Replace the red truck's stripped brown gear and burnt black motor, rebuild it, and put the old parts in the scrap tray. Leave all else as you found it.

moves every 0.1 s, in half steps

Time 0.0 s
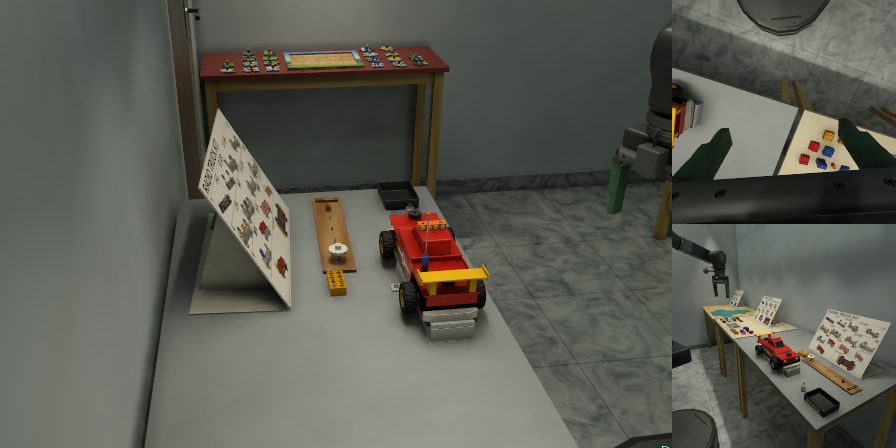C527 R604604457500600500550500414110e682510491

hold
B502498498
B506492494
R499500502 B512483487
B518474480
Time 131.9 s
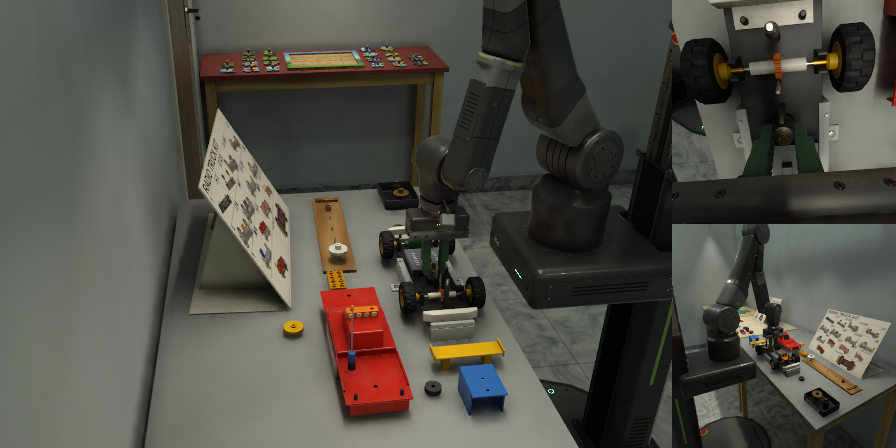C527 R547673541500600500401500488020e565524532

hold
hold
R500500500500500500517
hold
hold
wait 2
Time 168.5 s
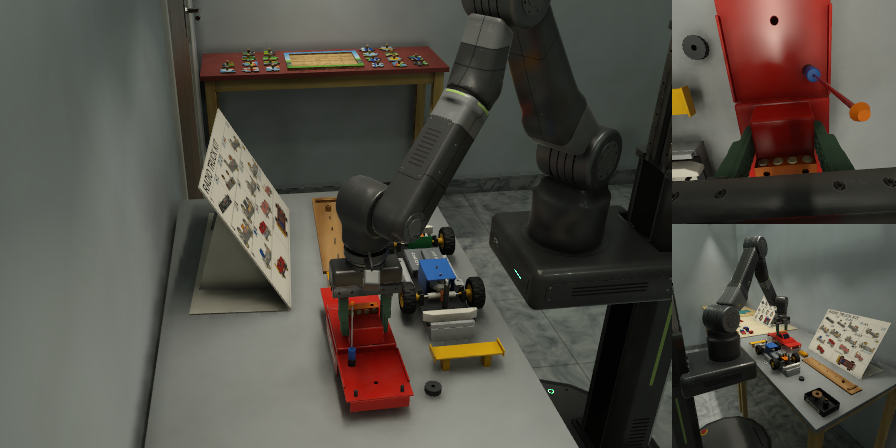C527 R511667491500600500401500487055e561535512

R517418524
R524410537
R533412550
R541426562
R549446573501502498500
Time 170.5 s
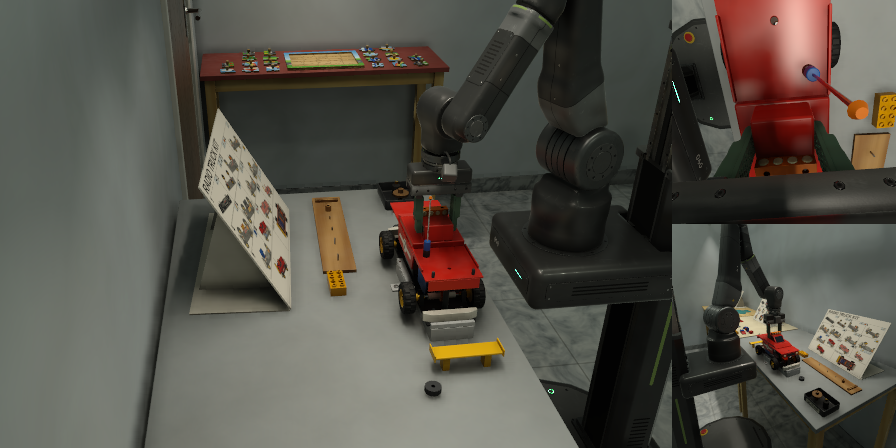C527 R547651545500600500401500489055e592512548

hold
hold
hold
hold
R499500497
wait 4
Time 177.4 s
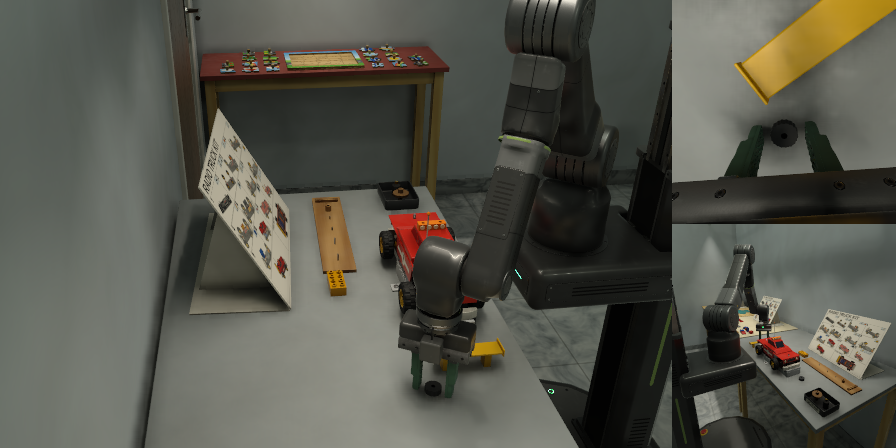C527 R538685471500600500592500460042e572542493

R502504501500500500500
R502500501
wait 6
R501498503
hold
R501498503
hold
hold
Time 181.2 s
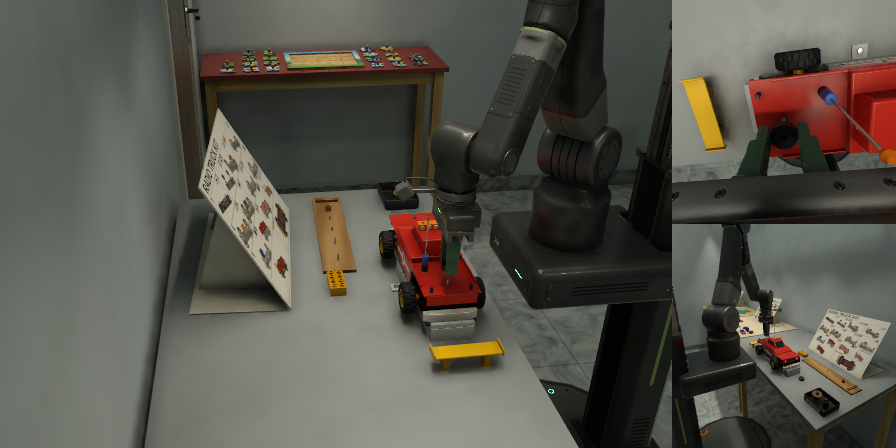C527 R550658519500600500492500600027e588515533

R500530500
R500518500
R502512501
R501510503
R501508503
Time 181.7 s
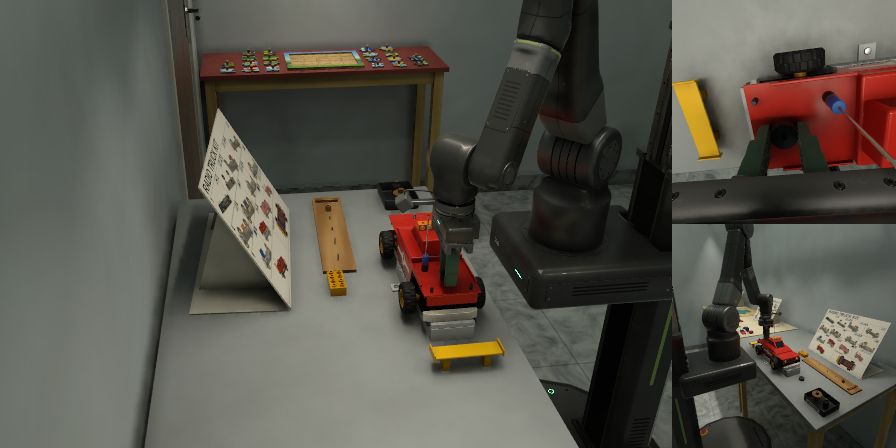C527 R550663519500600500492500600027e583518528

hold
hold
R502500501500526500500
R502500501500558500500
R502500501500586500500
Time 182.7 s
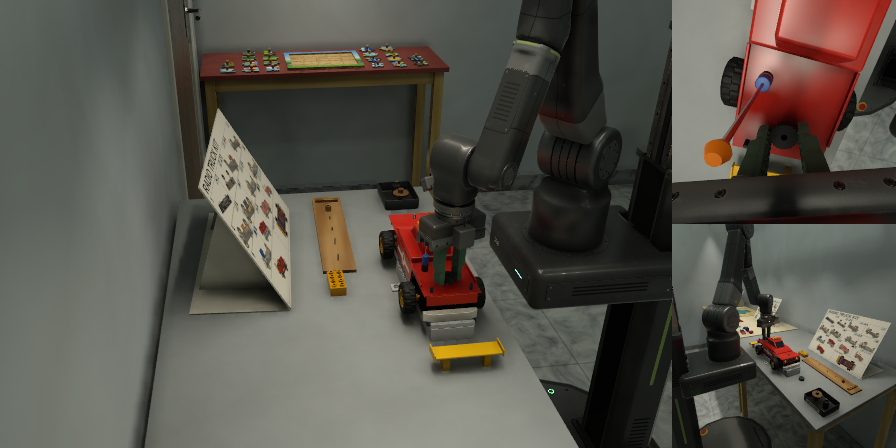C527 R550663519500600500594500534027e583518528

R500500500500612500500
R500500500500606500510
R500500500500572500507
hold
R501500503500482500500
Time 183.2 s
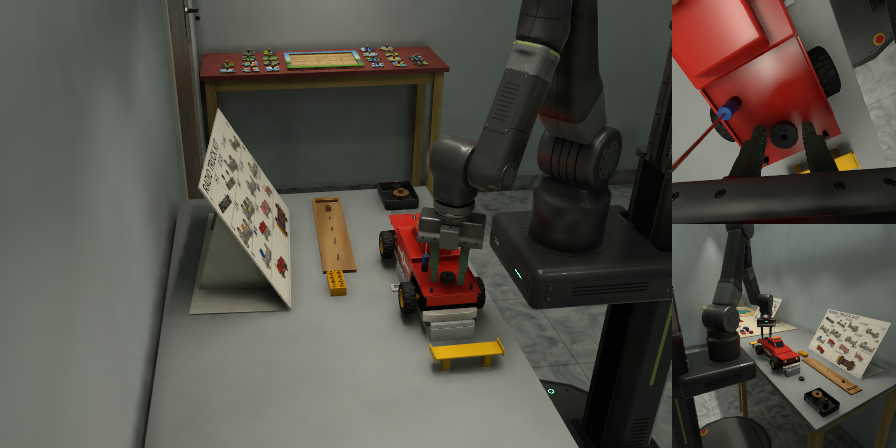C527 R550663519500600500597500474034e583518528

R501498503500446500500
R502498501500418500500
R502500501500398500500
R502500501500388500500
R499500502500386500500
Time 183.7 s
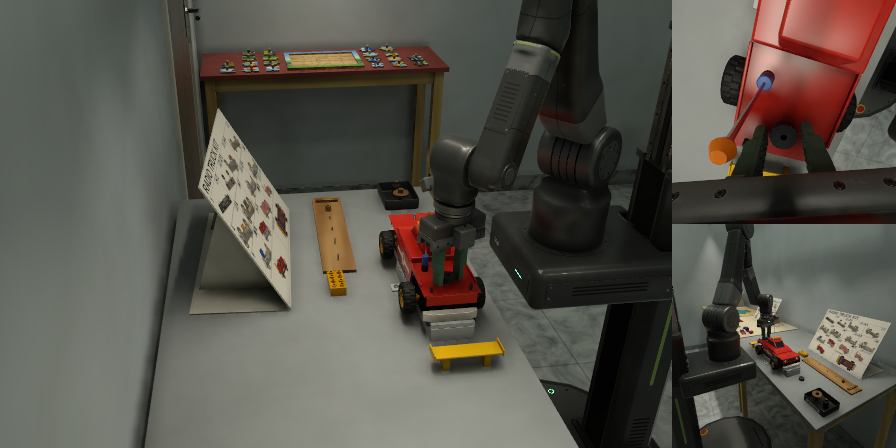C527 R550663519500600500583500556034e583518528

R499498502500386500500
R500498500500388500500
R502500501500388500500
R502500501498394499488
R501500503498428499500
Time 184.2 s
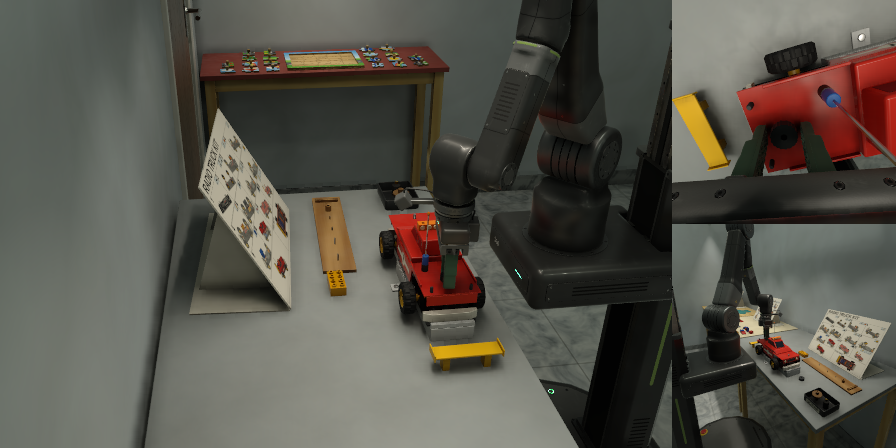C527 R550663519501600500500500600034e583518528

hold
R500498500500518500500
R500498500500554500500
R500498500502584501500
R501498503502602501500
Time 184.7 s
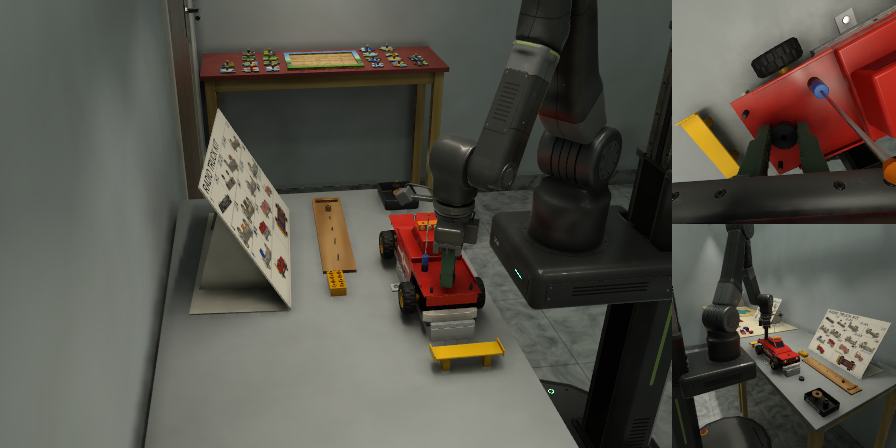C527 R550663519500600500538500593026e583518528

R501498503500610500500
R501500503500614500500
R502498501500614500500
R502498501500614500500
R500498500500612500500
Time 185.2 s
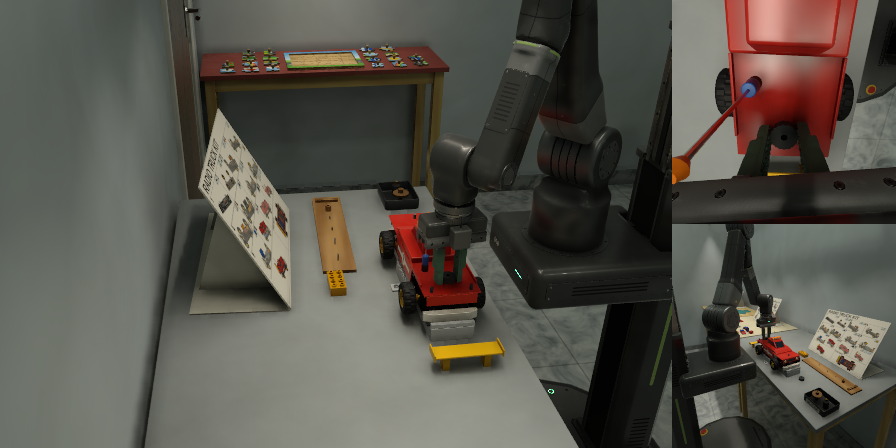C527 R550663519500600500599500514026e583518528

R499498502500606500510
R499498502500572500507
hold
R502500501500482500500
R502500501500446500500
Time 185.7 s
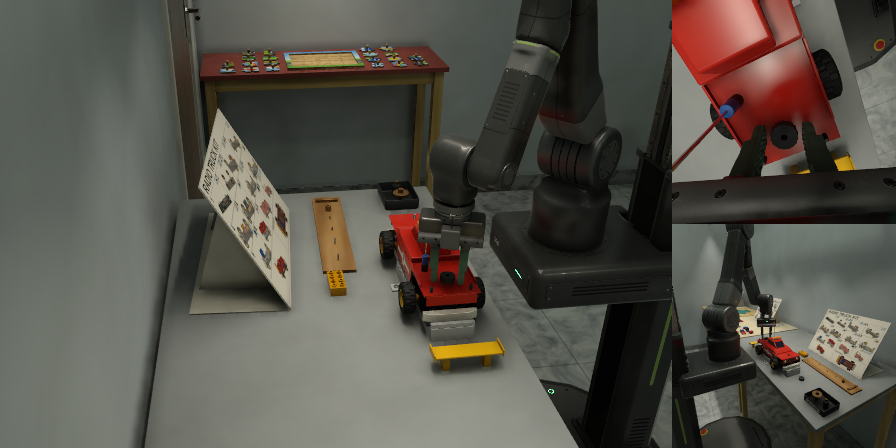C527 R550663519500600500599500484033e583518528

R502500501500416500500
R501498503500398500500
R502500501500388500500
R500500500500386500500
R500500500500386500500
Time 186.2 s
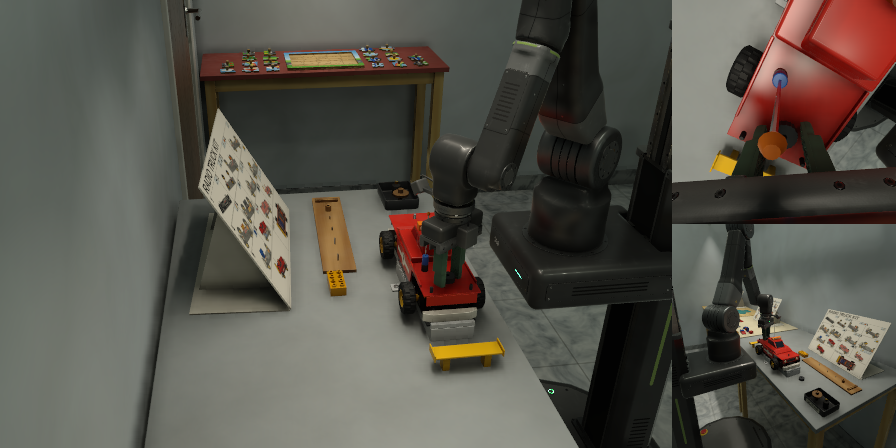C527 R550663519500600500577500564033e582518527

R499498502500388500500
R501498503500388500500
R502500501500394500488
R502500501500428500500
hold
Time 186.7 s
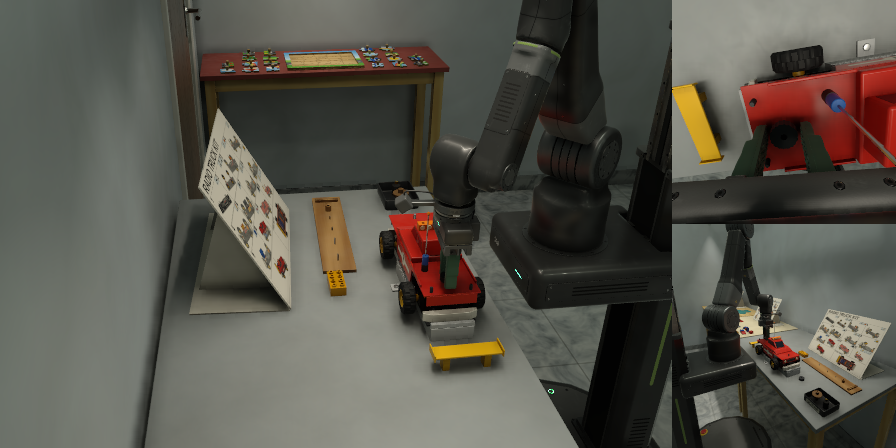C527 R550663519500600501496499600033e583518527

R499498502497518501500
R499500502499554502500
R499500502500584500500
R499500502500604500500
R499500502500612500500
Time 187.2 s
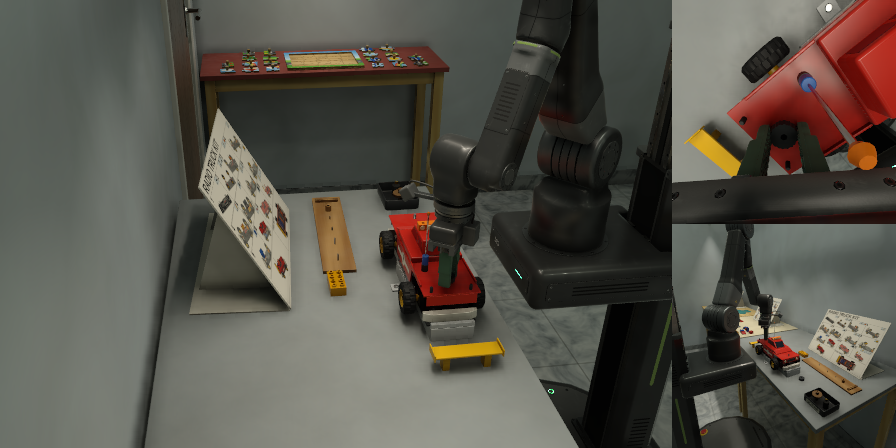C527 R550663519500600500556500583027e583518528

R499500502500614500500
R501500503500614500500
R501500503500614500500
R501500503500614500500
R501500503500606500510
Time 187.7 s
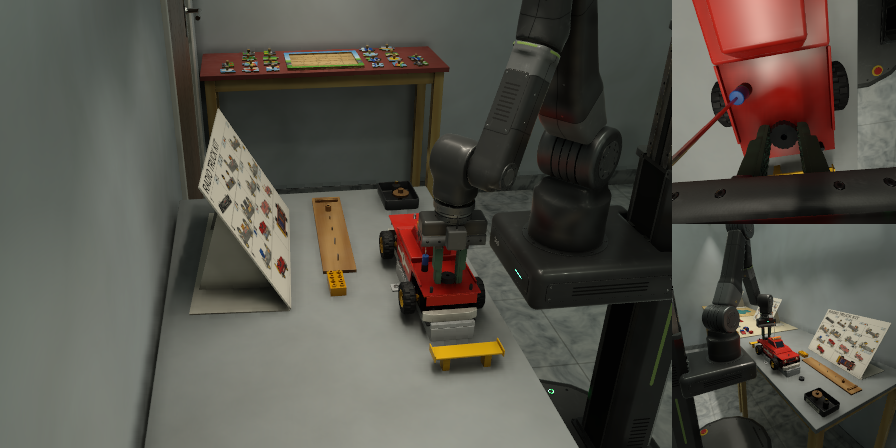C527 R550663519500600500600500494027e583518527

R501500503500570500507
hold
R502498501500482500500
R500498500500448500500
R500500500500418500500
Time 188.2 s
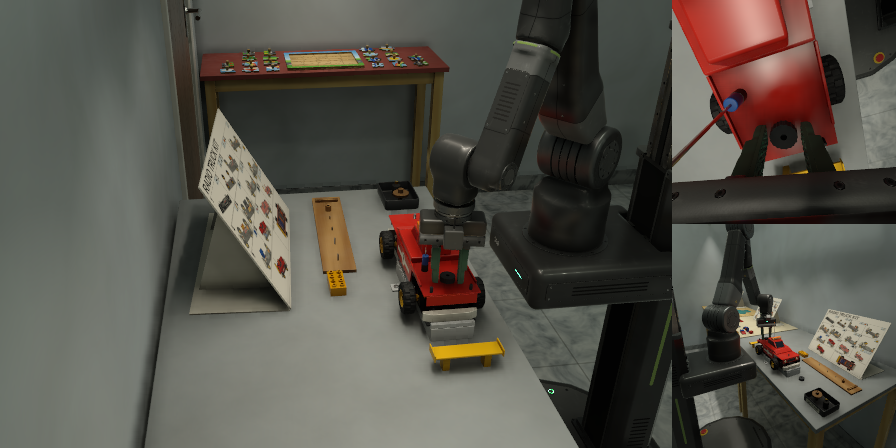C527 R550663519500600500600500490034e583518528

R499500502500398500500
R502500501500388500500
R502498501500386500500
R502498501500386500500
R499500502500386500500
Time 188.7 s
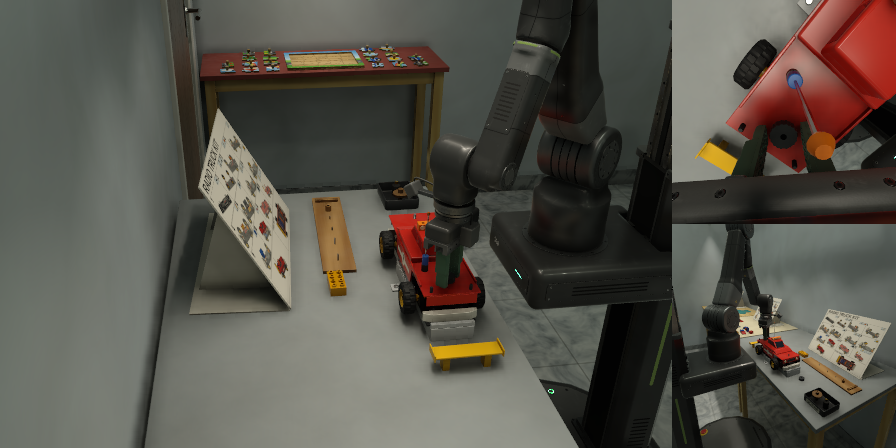C527 R550663519500600500562500578034e583518528

R499500502500386500500
R500500500500394500488
R502498501498430499500
R502498501498468499500
hold
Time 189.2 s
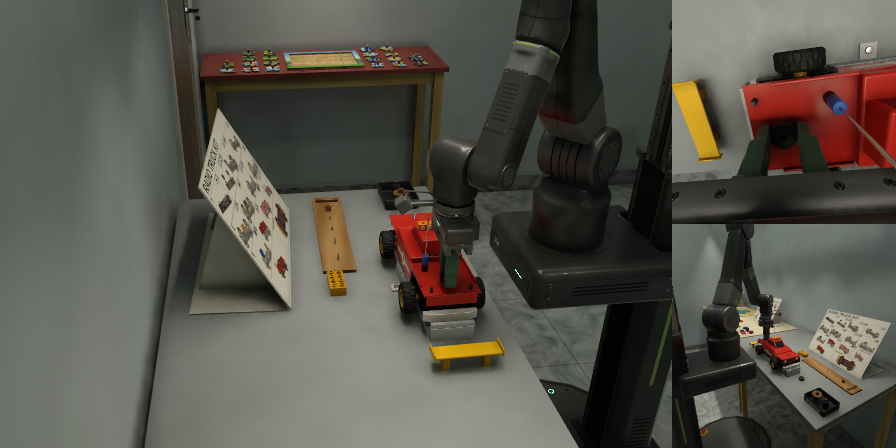C527 R550663519500600500492500600026e582518527

hold
hold
hold
R499498502500528500500
R499498502500558500500
R501498503500584500500
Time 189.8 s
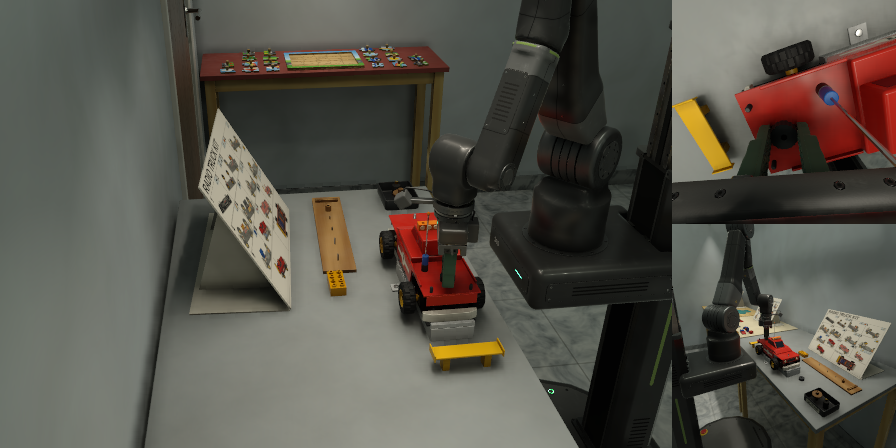C527 R550663519501600500512500599026e582518527

R501500503500602500500
R501500503500612500500
R502500501500614500500
R501498503502612501500
R501498503500612500500
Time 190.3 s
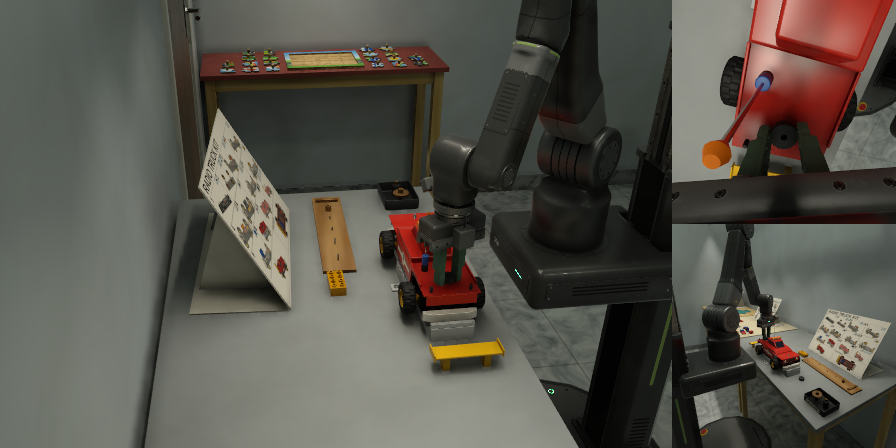C527 R550663519500600500594500535026e582518527

R501500503500614500500
R501500503500608500510
R501498503500570500507
hold
R501498503500482500500
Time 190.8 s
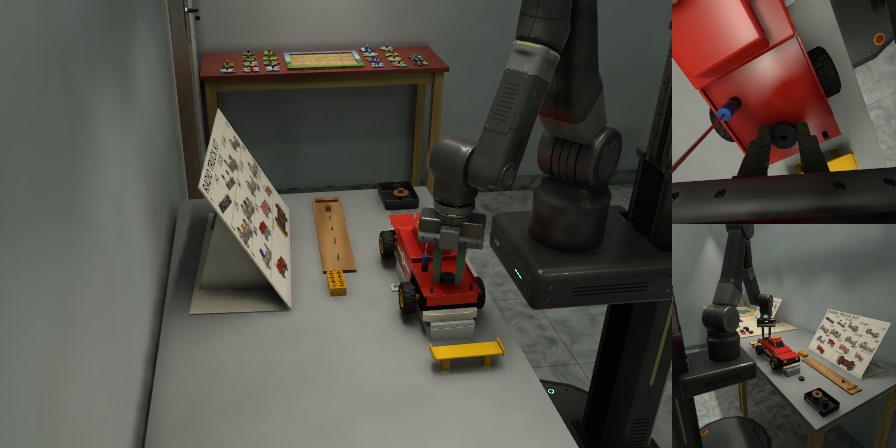C527 R550663519500600500597500475034e582518528

R501498503500448500500
R500500500500416500500
R500500500500396500500
R500500500500388500500
R500500500500388500500
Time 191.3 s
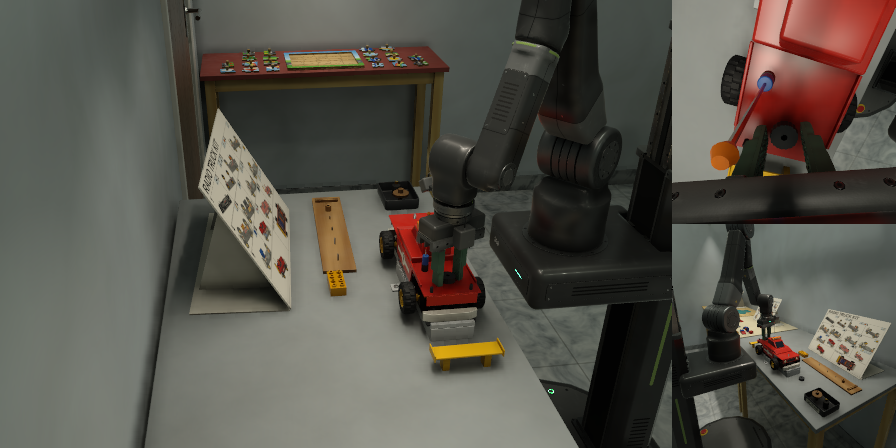C527 R550663519500600500583500556033e582518528

R502500501500388500500
R502498501499386502500
R501498503499386502500
R499500502500394500488
R500500500500430500500
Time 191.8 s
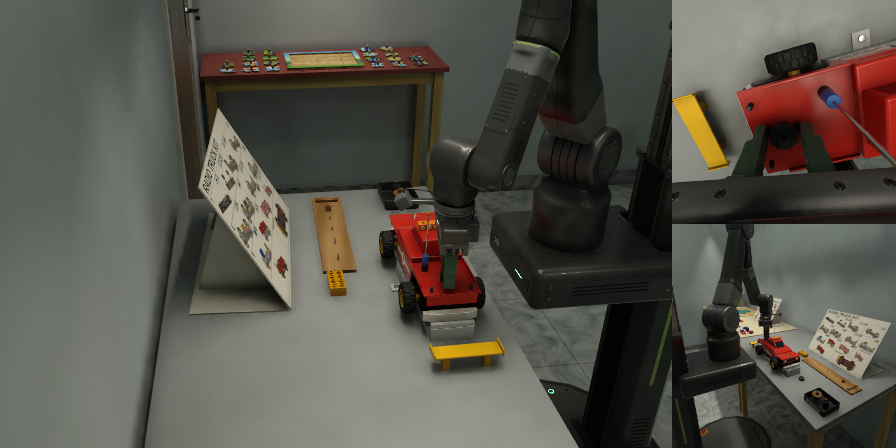C527 R550663519500600500499500600033e582518527

hold
R502498501500518500500
R501500503500552500500
R501500503500582500500
R501500503500604500500
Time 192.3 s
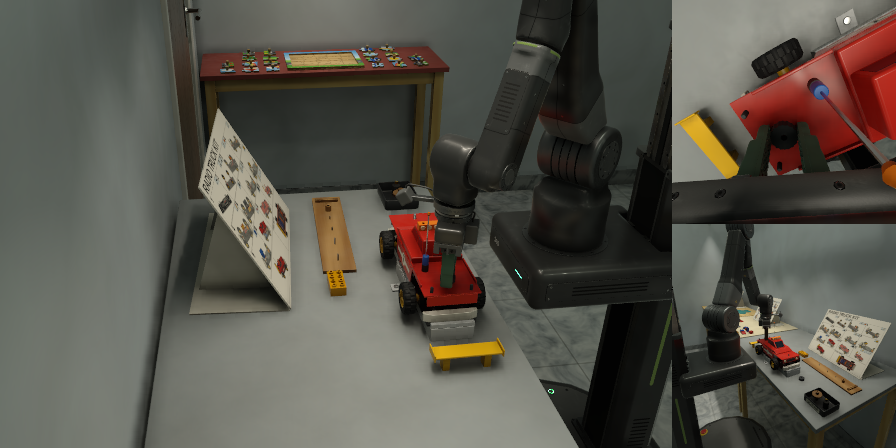C527 R550663519500600500528500596027e582518527

R501500503500612500500
R501500503500614500500
R502500501500614500500
R500500500500614500500
R500500500500612500500
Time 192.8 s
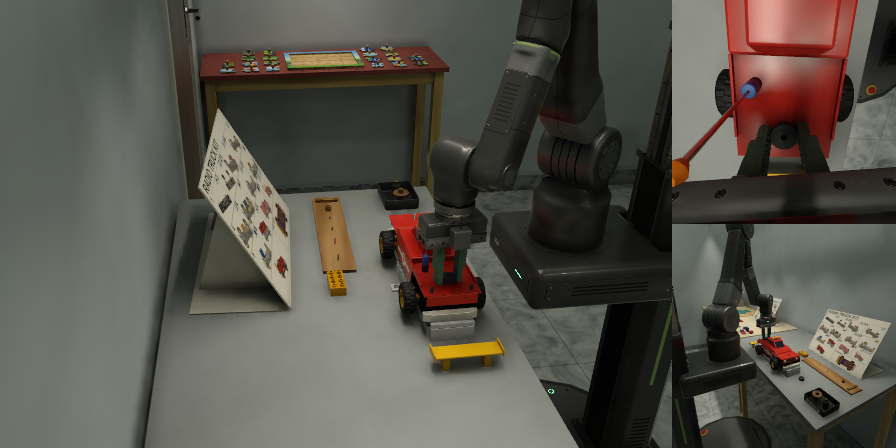C527 R550663519500600500599500514027e582518527

R499500502500606500510
R499500502500570500507
R502500501500528500500
R502498501500482500500
R502498501500446500500
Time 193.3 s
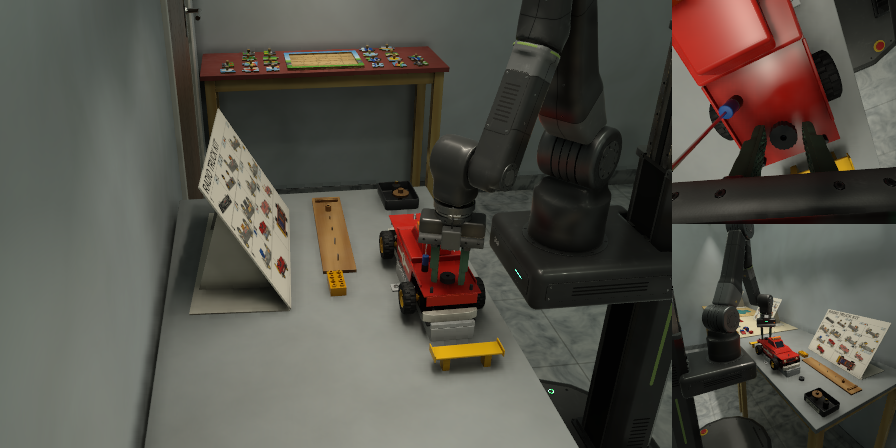C527 R550663519500600500599500484034e582518527

R499500502500416500500
R499500502500398500500
R500500500500390500500
R502498501500388500500
R502498501500386500500
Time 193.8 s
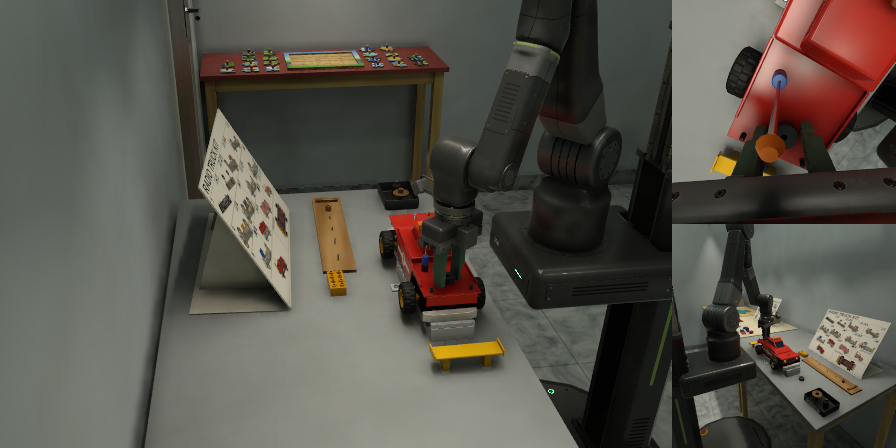C527 R550663519500600500577500564034e582518527

R501500503500386500500
R500500500498386499500
R500500500498394499488
R499498502500430500500
hold
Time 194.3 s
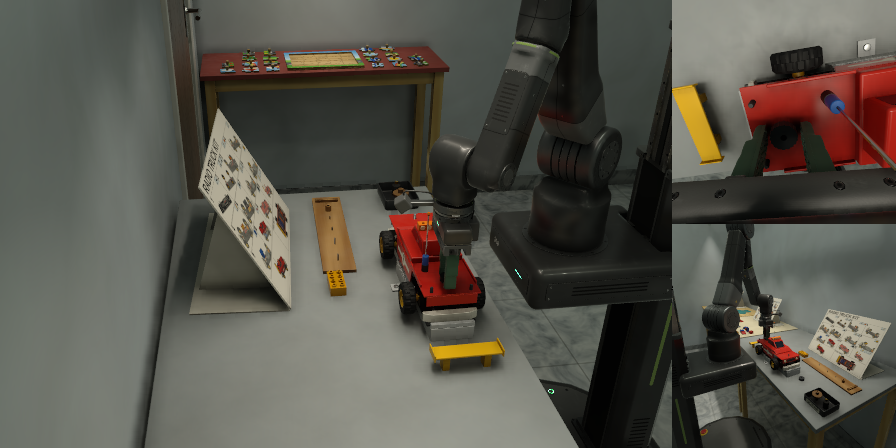C527 R550663519500600500494500600034e582518527

R502500501500518500500
R502500501500552500500
R502500501500582500500
R502500501500604500500
R502500501500612500500
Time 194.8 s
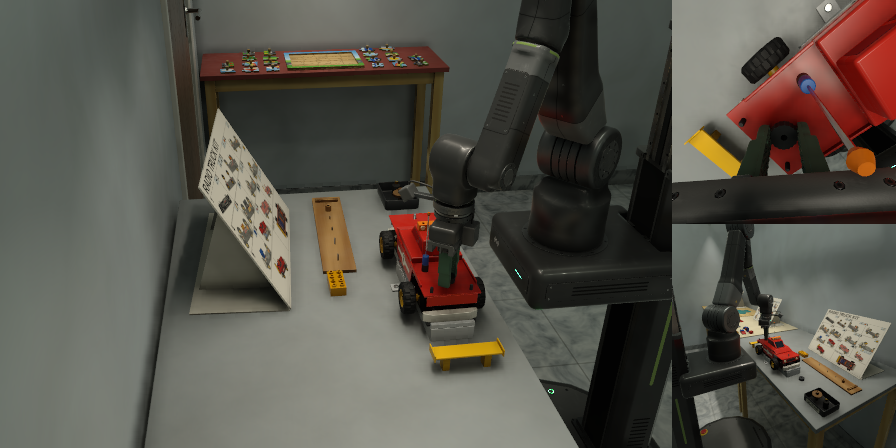C527 R550663519500600500556500583026e582518527

R502500501500612500500
R502500501500614500500
R500500500500614500500
R500500500500614500500
R500500500500606500510
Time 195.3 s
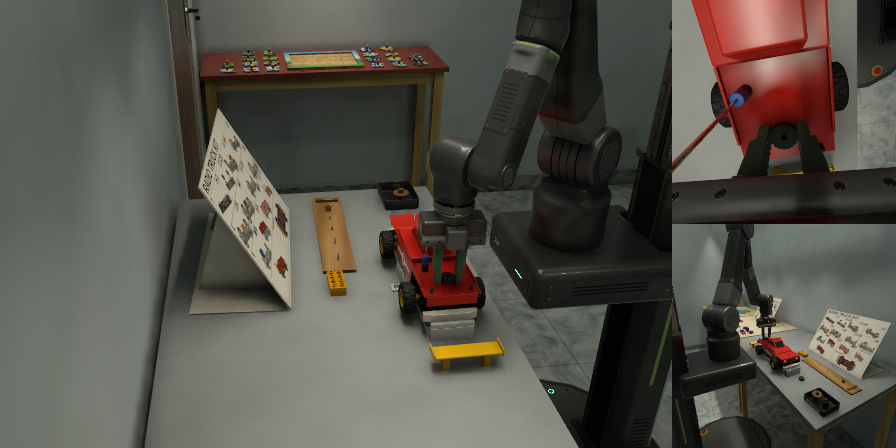C527 R550663519500600500600500504026e582518527

R500500500500570500507
hold
R500500500500482500500
R501500503500448500500
R501500503500418500500
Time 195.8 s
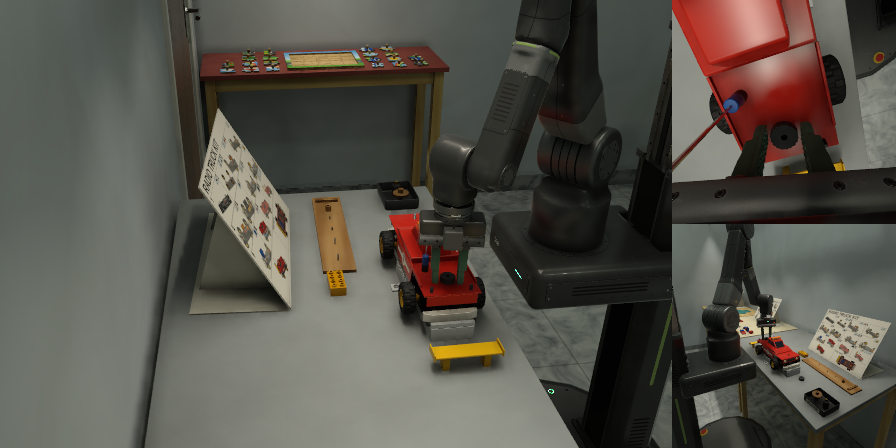C527 R550663519500600500600500498033e582518527

R502500501500398500500
R502498501500388500500
R501498503500386500500
R499500502500386500500
R500500500500386500500
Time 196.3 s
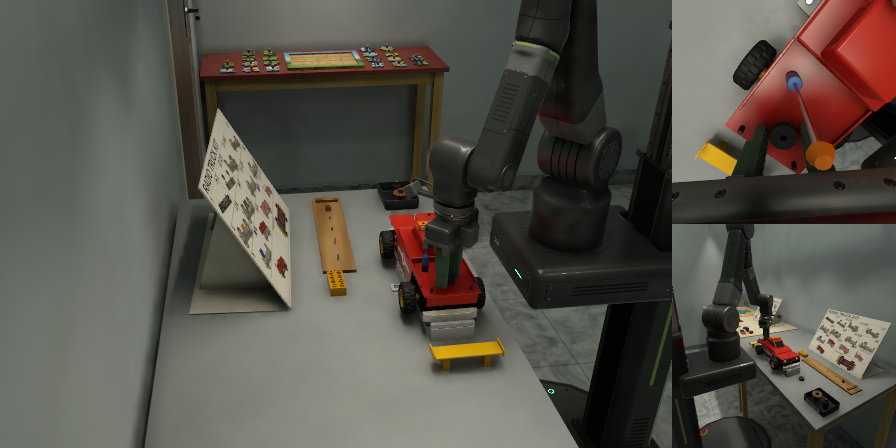C527 R550663519500600500562499578033e582518527

R500500500499386502500
R502498501499394502488
R502498501500430500500
R502500501500468500500
R499500502
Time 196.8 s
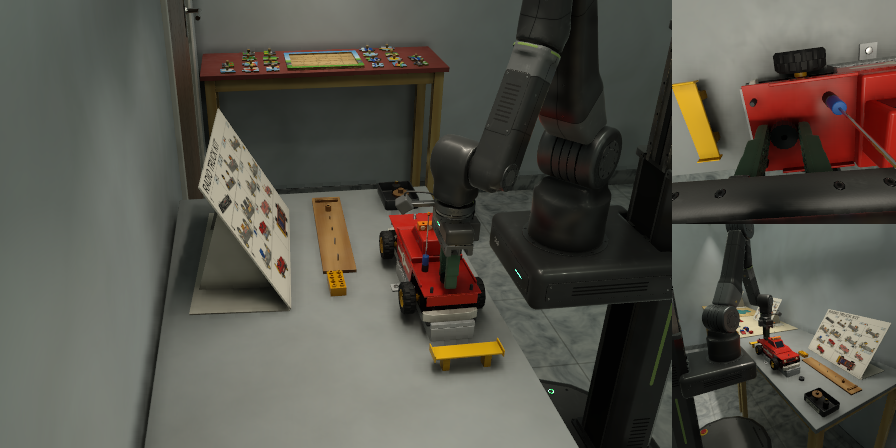C527 R550663519500600500493500600030e582518527

hold
hold
hold
hold
R501500503500528500500
R501500503500558500500
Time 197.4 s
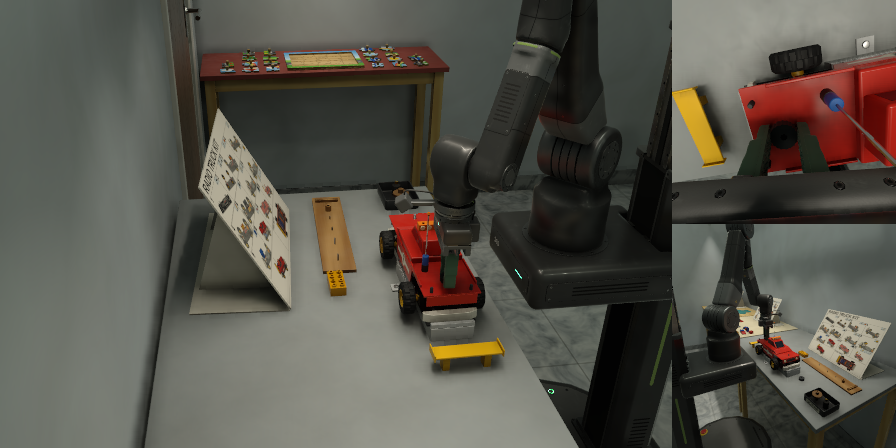C527 R550663519500600500506500600026e582518527

R501500503500584500500
R501500503500602500500
R501500503500612500500
R502500501500614500500
R502500501500612500500
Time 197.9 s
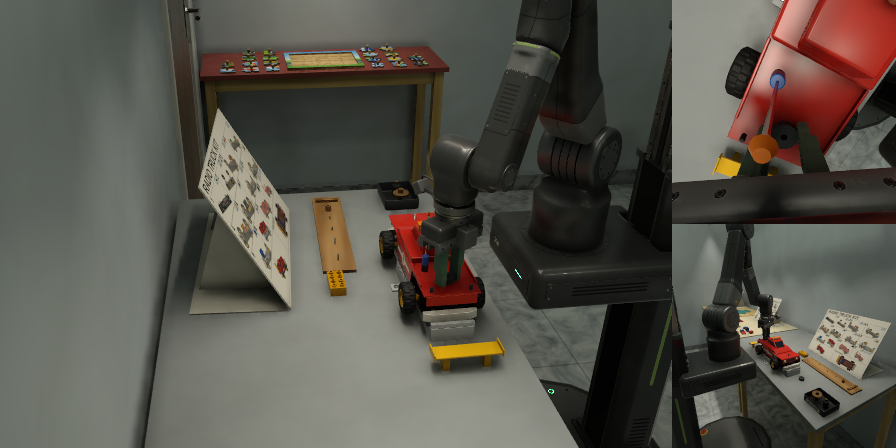C527 R550663519500600500585500553026e582518527

R501500503500612500500
R501500503500614500500
R501500503500608500510
R501500503500572500507
hold
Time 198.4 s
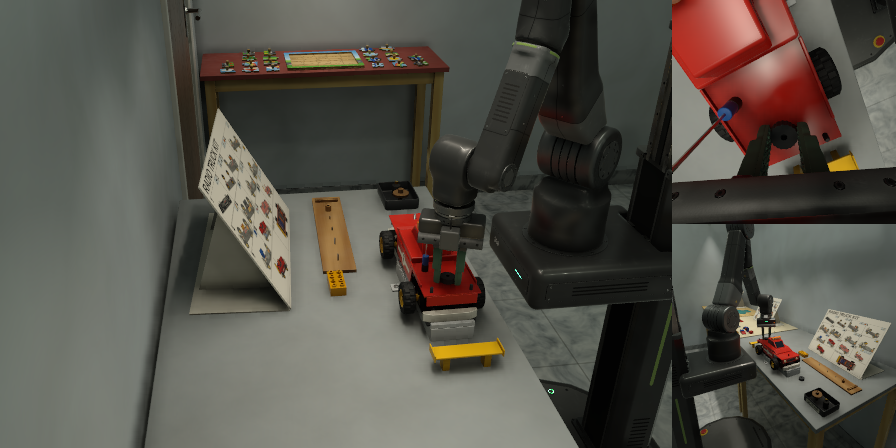C527 R550663519500600500596500473027e582518527

R501500503500482500500
R500498500500446500500
R500498500500416500500
R500500500500396500500
R500500500500388500500
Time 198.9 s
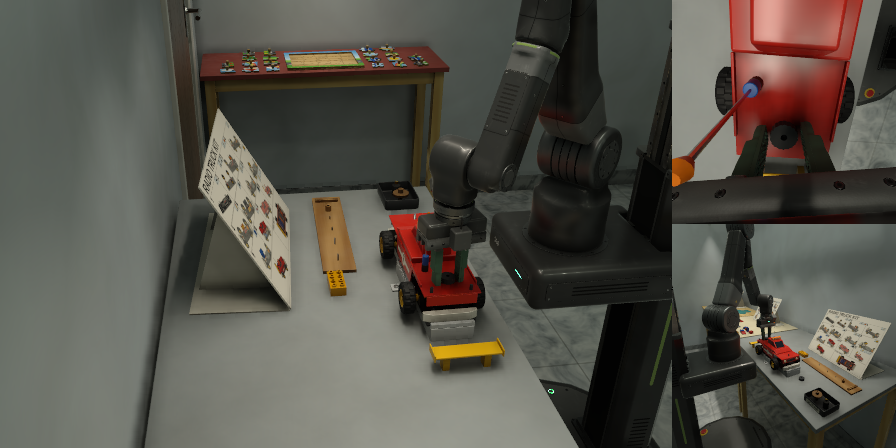C527 R550663519500600501596500527033e582518527

R500498500498386499500
R501498503498386499500
R501500503499388502500
R500500500499388502500
R502500501500394500488
